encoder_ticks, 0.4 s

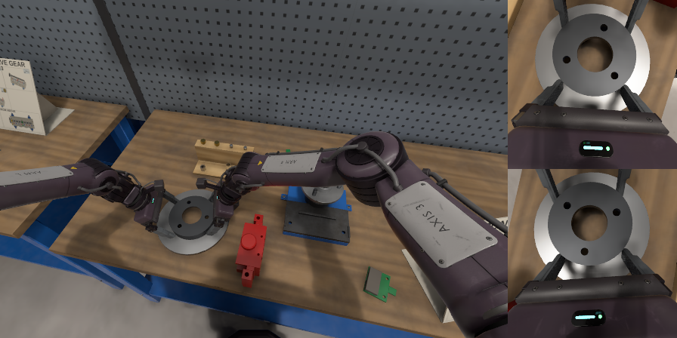R joints 78 -5 -127 56 -25 20 -110, 509 139 26, -3 48 -87, 100 7 0, 110. L joints 82 51 -126 77 -30 27 -141, 500 262 27, 3 -48 -87, -100 -7 0, 110. Torso joints 865. Base. Head 0 50. Camera 132 2 721, 64 0 -77, 0 -100 0
2936,1994,602,2682,1759,2279,801,110,2978,2623,613,2928,1711,2354,439,110,865,0,0,2048,2048,2621

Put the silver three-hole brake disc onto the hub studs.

2921,1957,606,2635,1757,2289,811,100,2970,2605,625,2933,1719,2343,454,100,864,0,0,2048,2048,2621
